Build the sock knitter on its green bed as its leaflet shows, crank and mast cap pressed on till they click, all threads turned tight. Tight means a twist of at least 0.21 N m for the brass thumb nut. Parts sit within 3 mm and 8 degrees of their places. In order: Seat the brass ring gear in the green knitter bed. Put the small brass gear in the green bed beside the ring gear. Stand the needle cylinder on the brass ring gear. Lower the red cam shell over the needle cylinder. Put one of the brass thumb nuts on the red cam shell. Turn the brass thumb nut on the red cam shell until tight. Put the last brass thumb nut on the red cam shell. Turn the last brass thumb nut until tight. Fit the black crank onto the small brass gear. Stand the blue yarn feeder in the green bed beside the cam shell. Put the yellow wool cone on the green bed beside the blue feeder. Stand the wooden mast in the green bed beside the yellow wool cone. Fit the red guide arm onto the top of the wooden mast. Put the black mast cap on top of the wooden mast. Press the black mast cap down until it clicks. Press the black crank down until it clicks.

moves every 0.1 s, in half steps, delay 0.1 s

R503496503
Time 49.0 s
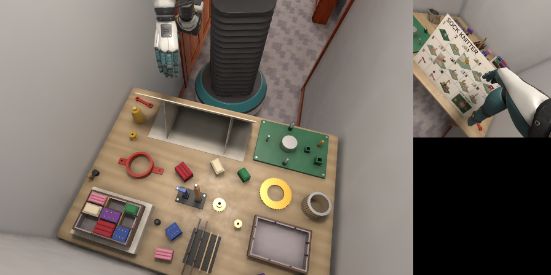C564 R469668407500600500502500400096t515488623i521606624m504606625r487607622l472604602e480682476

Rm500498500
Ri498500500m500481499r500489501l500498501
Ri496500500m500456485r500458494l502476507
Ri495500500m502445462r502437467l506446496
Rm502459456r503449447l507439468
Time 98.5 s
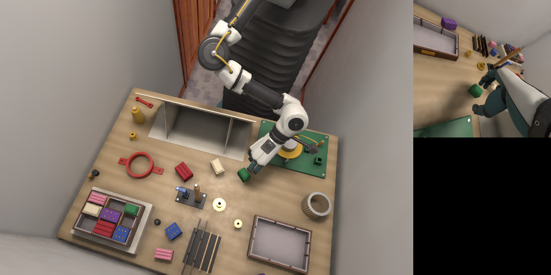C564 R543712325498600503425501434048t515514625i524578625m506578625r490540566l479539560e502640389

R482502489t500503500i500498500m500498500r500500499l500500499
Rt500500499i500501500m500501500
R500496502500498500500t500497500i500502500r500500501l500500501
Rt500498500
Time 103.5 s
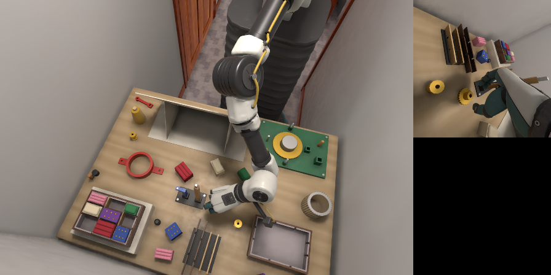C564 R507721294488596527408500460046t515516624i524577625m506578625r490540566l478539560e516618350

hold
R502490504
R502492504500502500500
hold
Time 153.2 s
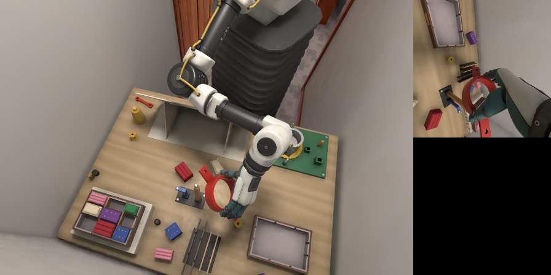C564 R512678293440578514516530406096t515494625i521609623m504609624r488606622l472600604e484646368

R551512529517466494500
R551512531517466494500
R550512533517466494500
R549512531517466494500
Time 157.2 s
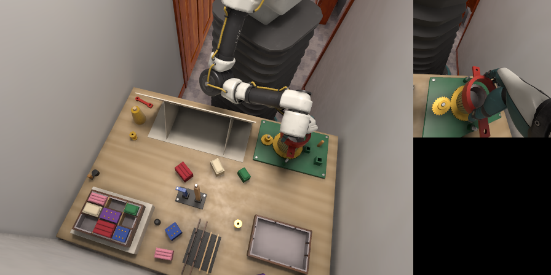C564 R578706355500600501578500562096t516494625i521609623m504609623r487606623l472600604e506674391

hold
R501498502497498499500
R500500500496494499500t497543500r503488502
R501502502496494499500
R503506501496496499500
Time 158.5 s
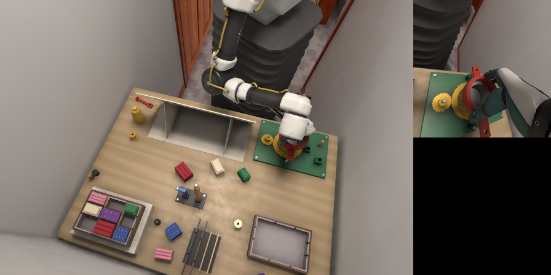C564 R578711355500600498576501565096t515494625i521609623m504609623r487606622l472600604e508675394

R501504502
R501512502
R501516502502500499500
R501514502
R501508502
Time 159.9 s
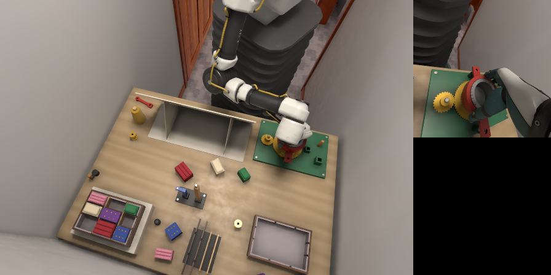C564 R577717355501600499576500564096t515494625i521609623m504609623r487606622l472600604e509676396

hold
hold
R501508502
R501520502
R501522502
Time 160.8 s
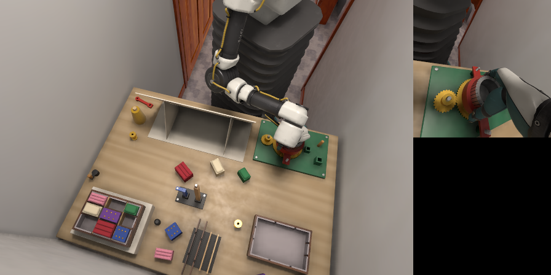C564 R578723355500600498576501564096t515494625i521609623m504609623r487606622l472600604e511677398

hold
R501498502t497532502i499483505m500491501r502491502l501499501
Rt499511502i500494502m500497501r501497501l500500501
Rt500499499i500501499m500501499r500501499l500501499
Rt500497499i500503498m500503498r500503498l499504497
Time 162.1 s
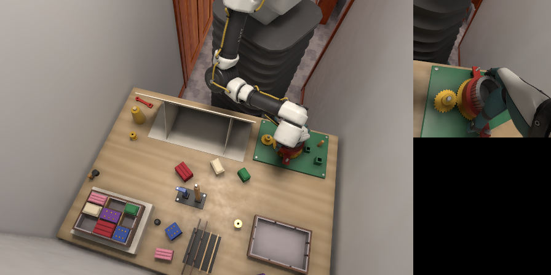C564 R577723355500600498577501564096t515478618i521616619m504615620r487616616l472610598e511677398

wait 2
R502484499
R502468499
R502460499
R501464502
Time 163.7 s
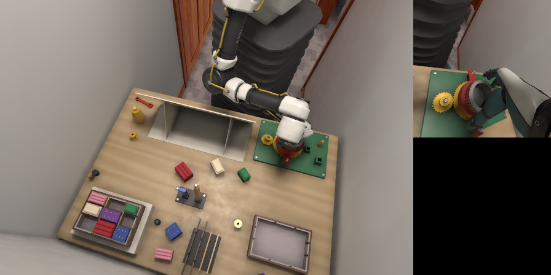C564 R579715356502600498576500565096t515485622i523609623m506610623r486578614l472571607e509676396

Rr504463454l507468454
Rt500502501r505469453l502493473
Rm500499500r501496486
Rl500500498
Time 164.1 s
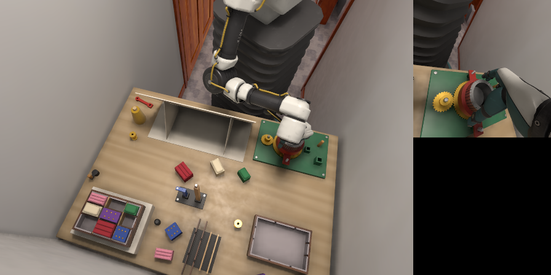C564 R577716355500600498576501565096t515487623i524606624m506607626r490541566l479539563e508676395

R506496504500500500500l500501497
Rr500500501
R507494502t500501500i500497501
R511482502499502498500t500509502i500493502m500496500l500500499
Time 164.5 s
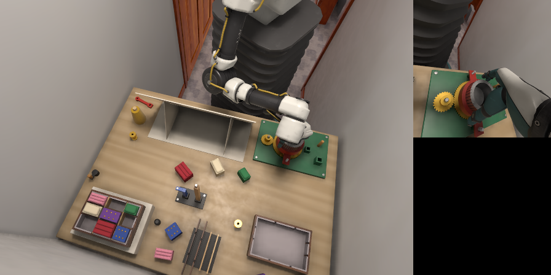C564 R578715355500600498576501565096t515488623i524605624m506606625r490540566l479539560e509676396

R520464503496504495500t500504501i500494501
R531436504492510490500t500504501i500496500m500495500
R536414506490516489500t500505500i500496500m500495500
R529398504490522489500t500505500i500496500m500495500
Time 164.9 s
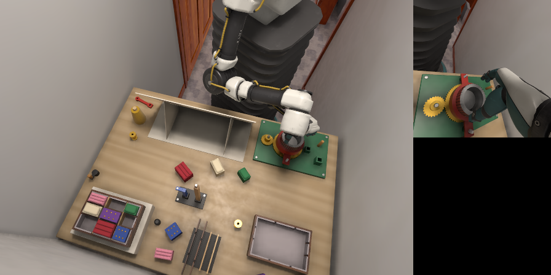C564 R583704355506600493581499559089t515495625i524598625m506600625r490540566l478539559e509676395

R518396502491530493500t500504500i500495500m500490500
R499412496494534496500t500504500i500496500m500495500
R483440487496538501500t500504500i500496500m500495500
R467470473500538506500t500504500i500496500m500495500
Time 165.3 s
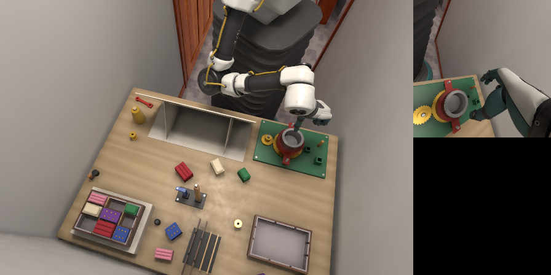C564 R584687354507599487591499542078t515500625i523593626m506593625r490540566l478539559e504673392

R461494463503538509500t500509500i500491500m500490500
R453514451507536513500t500504500i500496500m500495500
R447528440507536514500t500508500i500496500m500495500
R442536432507536514500t500503500i500496500m500495500
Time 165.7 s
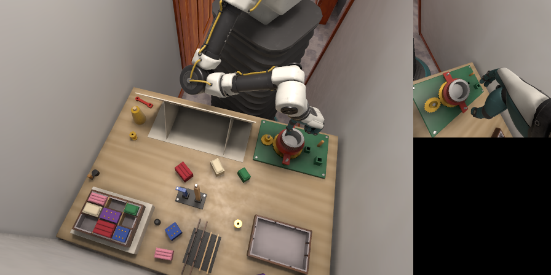C564 R574687346497599489598505517063t515507625i523586626m506585625r490540566l478539559e490664384

R438542427507536514500t500503500
R434542422507536513500t500503500i500496500m500496500
R432540422506534511500t500503500i500497500
R429538421503534509500t500499500i500499500
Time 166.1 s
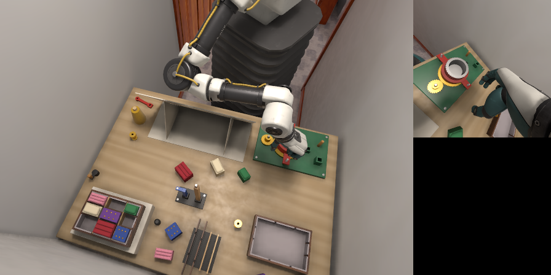C564 R561696331486599497599514492054t515511625i523581626m506580625r490540566l478539559e479651377

R428536422503534508500t500509499i500495499m500495499r500500499
R426532424503534503500t500502500i500499500m501500500r500500501
R424528425503534501500t500511499i500495500m500496499r500500499
R426526429502536499500t500498500i500501500m500502500r500500501l500500501
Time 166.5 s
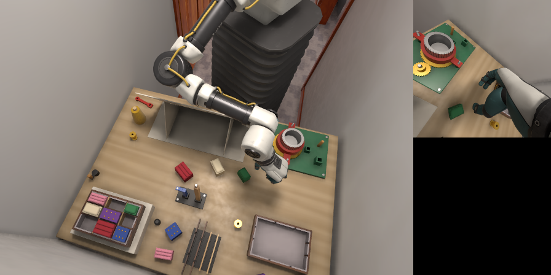C564 R545704315482598505593518469046t515516624i523578625m506578625r490540566l478539559e474640373

R435524436501534496500m500502500
R452518454501526496500i500503500
R471512472501518496500
R487504488
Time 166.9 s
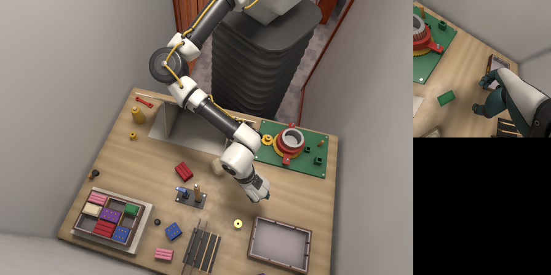C564 R533709303486599510585517450049t515515624i523579625m506579625r490540566l478539560e472635371

hold
R501496502500500500500
hold
hold
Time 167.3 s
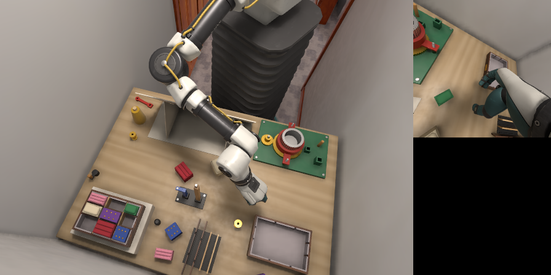C564 R532709302488599510584516448049t515515624i523579625m506579625r490540566l478539560e472634371

B500501501
B502506511
B506516528
B509526546
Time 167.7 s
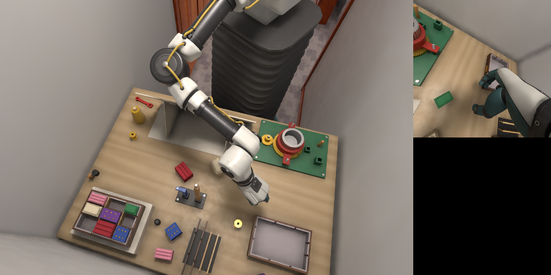C564 R538709302488599510586515451049t515515624i523579625m506579625r490540566l478539560e477634369

B510532556
B510532555
B509526544
B506515527
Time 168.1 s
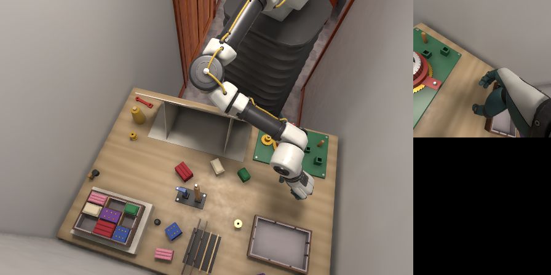C564 R572709307486599508592516463049t515515624i523579625m506579625r490540566l478539560e497634364

hold
hold
hold
hold
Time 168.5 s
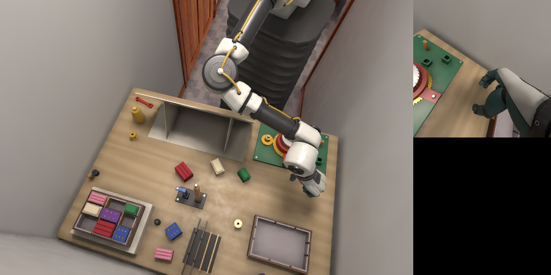C564 R577710307486599508593516466049t515515624i523579625m506579625r490540566l478539560e505634363

hold
hold
R505496503
hold
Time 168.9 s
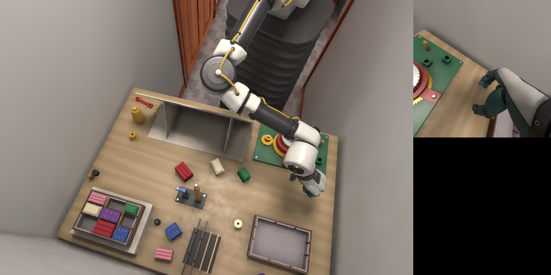C564 R578709308486599507593516466049t515515624i523579625m506579625r490540566l478539560e505634363

hold
hold
R495502497503504504500
R488504488505510507500
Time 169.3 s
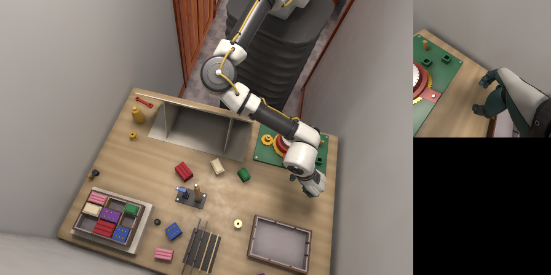C564 R577709307485599508592517465049t515515624i523579625m506579625r490540566l478539560e506635363

R480492460501518510500
R475472435498522512500
R468456420493524511500
R462450417491526507500
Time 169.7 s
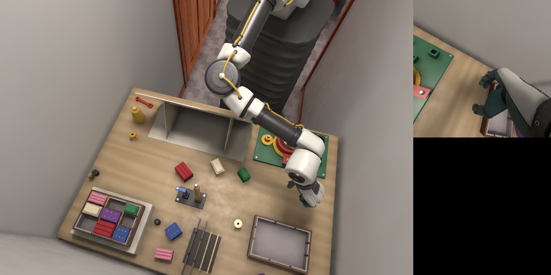C564 R573707298480597511586523454049t515515624i523579625m506579625r490540566l478539560e509637362

R452454418488530502500
R440464422488532498500
R428486431489534495500
R417510445491536493500
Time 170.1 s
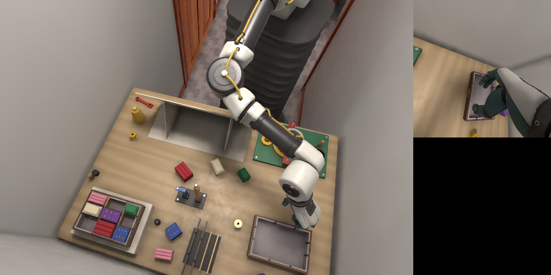C564 R562699281482598508574519436049t515515624i523579625m506579625r490540566l478539560e510632359

R412532466493536491500
R408544479495534491500
R406552493497532492500
R408556505499530492500
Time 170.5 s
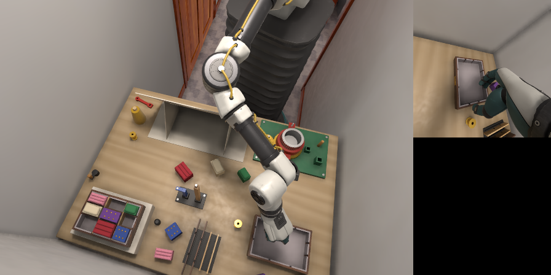C564 R544707273490599508557512419049t515515624i523579625m506579625r490540566l478539560e506628359

R413554514499526494500
R420548517499522496500
R440534517500516498500
R460522514500512500500
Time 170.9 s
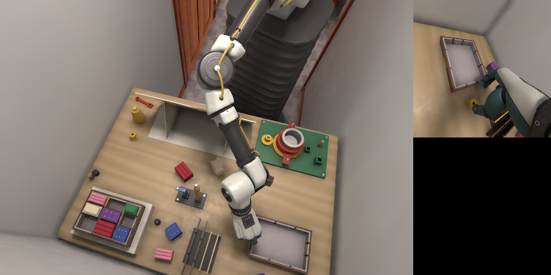C564 R527718275496600509542510410049t515515624i523579625m506579625r490540566l478539560e503629362

R483508510500506500500
hold
hold
hold
R503494504
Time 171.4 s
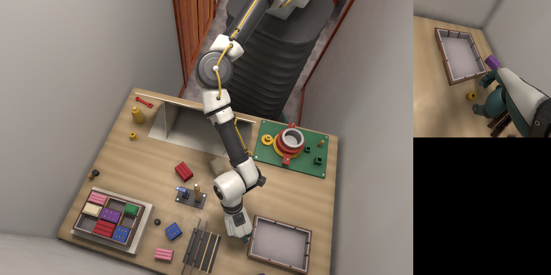C564 R523721276496600509539510408049t515515624i523579625m506579625r490540566l478539560e502630363

R503496504
R503510506
R505524507t500501500
R505534507t500506500i500497500m500498500r500500499l501500499
R503532506t500502500m500497500r500500499l501500500
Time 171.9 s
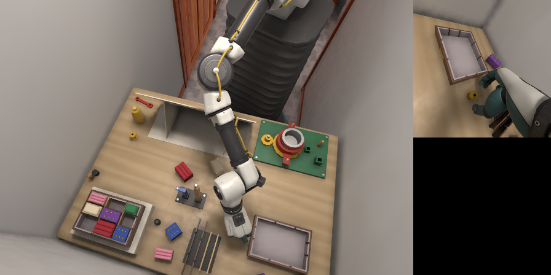C564 R523724276496599509539510408049t515515624i523579625m506579625r490540566l478539560e505636365

R503526506t500506500i500497500l500500499
R503516504t500499500i501500500m500501500l500499500
R503506504i500499500m500499500r500500501
hold
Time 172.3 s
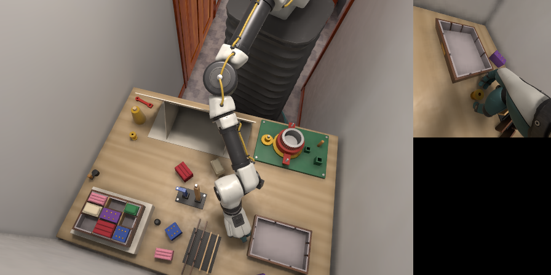C564 R523730277496599509539510408042t515520624i524576625m506577625r490540566l479539559e508641365

Rm500499500
Rt500505500i500495500m500496500l500501500
Rt500505500m500496500
Ri500495500m500496500
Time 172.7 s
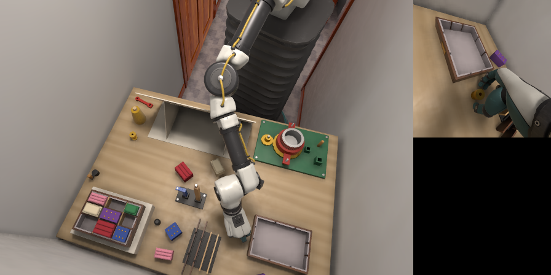C564 R523730277496599509539510408039t515520624i524573625m506574625r490540566l479539560e509642365

Rt500504500i500495500m500496500
Rt500504500i500495500m500496500
Rt500504500i500495500m500496500
Rt500504500i500495500m500496500
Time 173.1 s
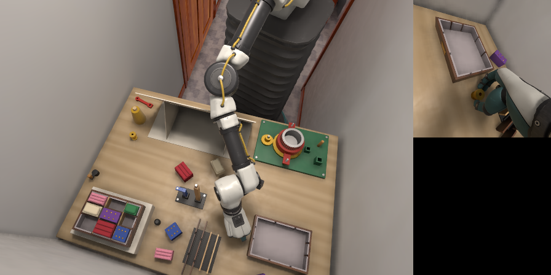C564 R523730277496600509539510408027t515525624i524567625m506569625r490540567l479539560e509642365

Rt500504500i500495500m500496500
Rt500505500i500499500m500496500
Rt500499500m500496501
Rm500496500
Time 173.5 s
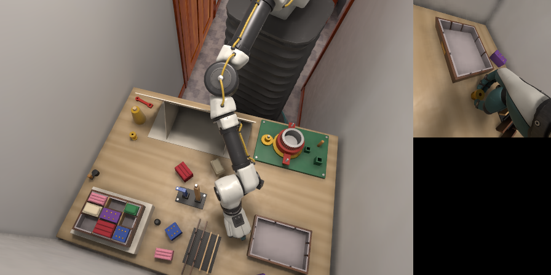C564 R523730277496600509539510408023t515527625i524565626m506565625r490540567l479539560e509642365

R503496504t500506499i500496499m500499499r500500499
Rt501514497i499493498m500498498r500500497l500500498
Rl501500497
Rt501513496i499494498m500496498r500500497
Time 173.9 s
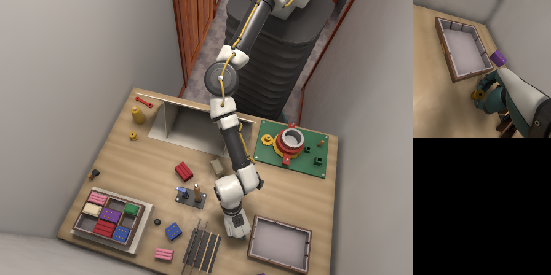C564 R523730277496599509539510408021t515528625i524564625m506564625r490540564l479539558e509642365

Ri499493498m500495498r500500497l501501497
Rr500500497
Rt501513497i499492498r500500497l500500498
Rr500500497l500500498
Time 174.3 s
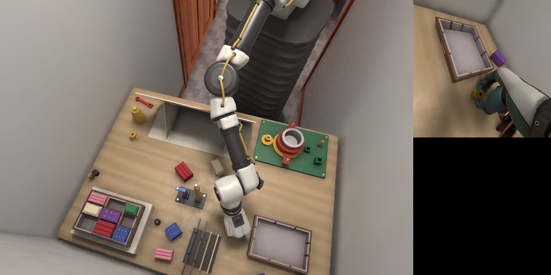C564 R523730277496600509539510408020t515529624i524564625m506564625r490540561l479540555e509642365

Rl500500498
Rr500501497l500501498
R503494506t502514496m500494498l500501498
R503494508i498492498
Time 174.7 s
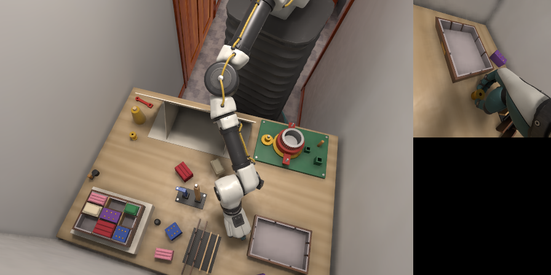C564 R523730277496600509539510408020t514529624i524563625m506564625r490541558l479541553e509642365

Rt503515496r499501499l500501499
hold
Ri499491497r499501499
Rr500501499
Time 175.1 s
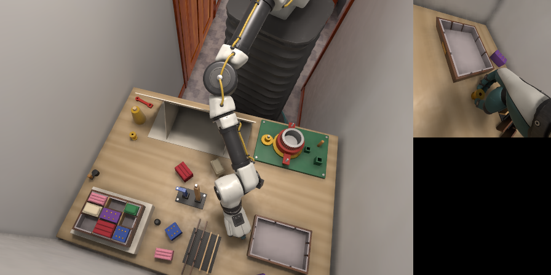C564 R523730277496600509539510408020t515529624i524564626m506564625r490542557l478542551e508641366

R503486504t502516496i498490497m499493498
R503470504t502516495r500501499
R500448502t502517495m500493497
R500428502
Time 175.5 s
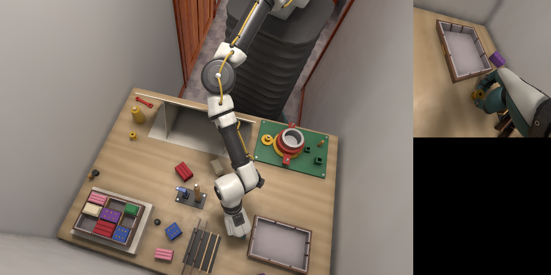C564 R523727277496600509539510408019t515529624i524564626m506563625r490543556l478542551e506639366

R505428507503496504500
R513454520510488511500
R520480529515480518500
R529492534519476522500
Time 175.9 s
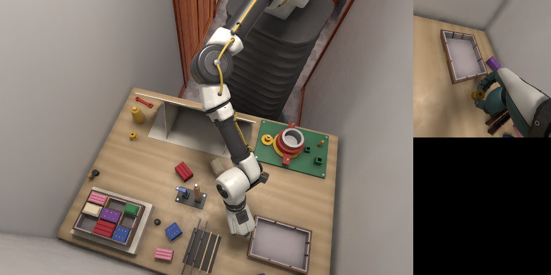C564 R524717279491599513543515411020t515529624i524564626m507564625r490543556l478542551e500622361

R535492535519474520500
R540490539521472517500
R542488542520470513500
R548482542520468511500
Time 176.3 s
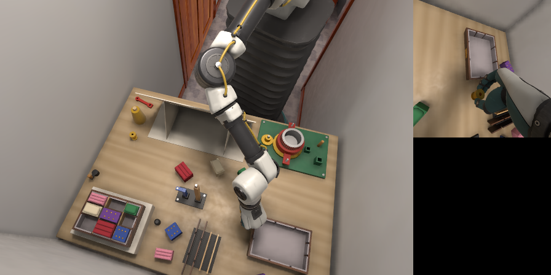C564 R531716286474594523556534424020t515529624i524564626m507564625r490543556l478542551e502624360

R552478541518466510500
R558476540517466508500
R560474542517466504500
R564472541516464502500
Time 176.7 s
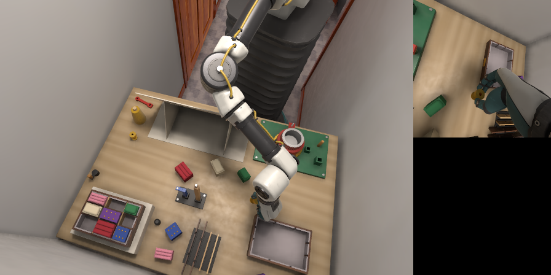C564 R541712294463589527569546444020t515529624i524564626m507564625r490543556l478542551e505628360

R564468541514464500500
R564466541512464498500
R562464542510464497500
R565464543509464495500
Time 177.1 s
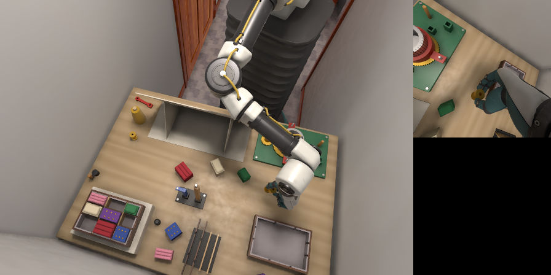C564 R554706302456587524581550468020t515529624i524564626m507564625r490543556l478542551e509633360

R565464543509464495500
R563464544507462493500
R561466544507462491500
R559464548505462491500
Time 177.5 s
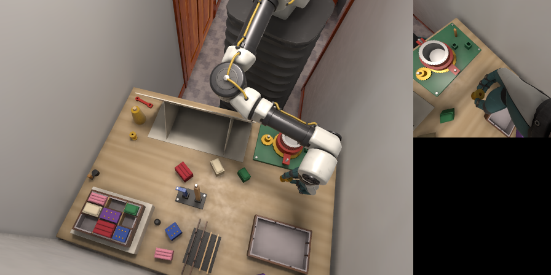C564 R567700310454587516588547494020t515529624i524564626m507564625r490543556l478542551e513637360

R555466549505464489500
R554468551503464490500
R550472554502464488500
R546474556502464488500
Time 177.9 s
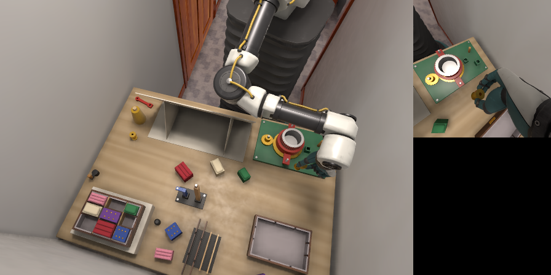C564 R578694320458590507590541518020t515529624i524564626m507564625r490543556l478542551e516640360

R543476559502464488500
R541480563502464488500
R538484565502464486500
R532488568502466486500
